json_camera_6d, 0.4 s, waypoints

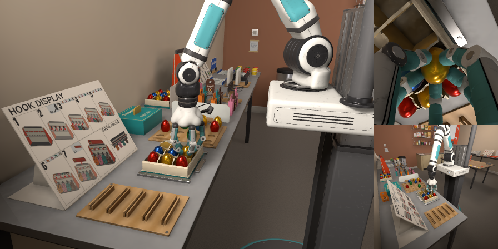R 1 81 995, -1 95 32, -29 31 -91, 29, tips 0 -21 146, 19 -6 146, 13 17 146, -14 19 146, -22 -7 146. Base. Camera 467, 1 -95 -32
{"arm": {"position": [0.001, 0.081, 0.995], "rotation": [0.958, 0.099, -0.270, -0.287, 0.305, -0.908], "gripper": 0.029, "thumb": [0.000, -0.021, 0.146], "index": [0.019, -0.006, 0.146], "middle": [0.013, 0.017, 0.146], "ring": [-0.014, 0.019, 0.146], "little": [-0.022, -0.007, 0.146]}, "base": [0.000, 0.000, 0.000]}

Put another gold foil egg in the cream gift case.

{"arm": {"position": [0.001, 0.081, 0.994], "rotation": [0.958, 0.099, -0.270, -0.287, 0.304, -0.909], "gripper": 0.033, "thumb": [0.000, -0.024, 0.145], "index": [0.021, -0.007, 0.146], "middle": [0.014, 0.020, 0.146], "ring": [-0.015, 0.021, 0.146], "little": [-0.024, -0.008, 0.146]}, "base": [0.000, 0.000, 0.000]}
